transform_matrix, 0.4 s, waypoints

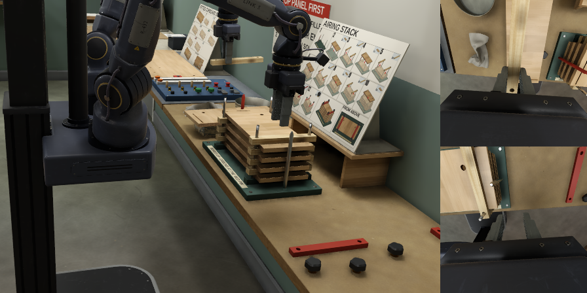R 402 -385 226, 0 0 -100, 1 -100 0, 36. L 473 189 240, 6 0 -100, 1 -100 0, 21. Base. Camera -154 -1463 606, 33 87 -36, 94 -33 8
right matrix: 1.000 0.005 0.000 0.402 0.005 -1.000 0.004 -0.385 0.000 -0.004 -1.000 0.226; gripper: 0.036
left matrix: 0.998 0.008 0.058 0.473 0.007 -1.000 0.005 0.189 0.058 -0.004 -0.998 0.240; gripper: 0.021
base: 0.000 0.000 0.000

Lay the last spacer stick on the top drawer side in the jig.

right matrix: 1.000 0.005 0.000 0.402 0.005 -1.000 0.004 -0.386 0.000 -0.004 -1.000 0.225
left matrix: 0.997 0.002 0.079 0.439 0.002 -1.000 -0.003 0.028 0.079 0.003 -0.997 0.236; gripper: 0.000
